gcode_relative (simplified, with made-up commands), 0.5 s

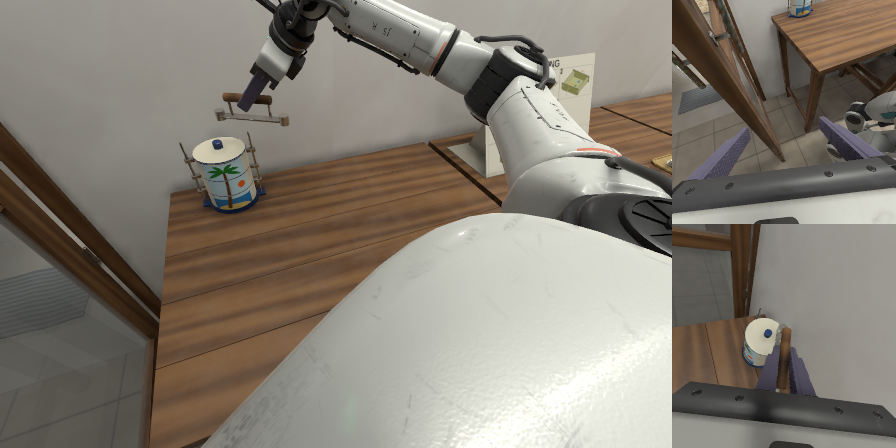R 648 -399 1065, 68 17 -71, 47 -85 25, 16. L 262 370 914, 50 -50 -71, -71 -71 0, 128. Base. Head -50 45. Camera 122 -62 1297, 45 -54 -71, -77 -64 0

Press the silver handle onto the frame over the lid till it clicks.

T1 G91 G1 X40.0 Y46.3 Z-11.3 A-0.2 B-0.1 C19.7 S0.0
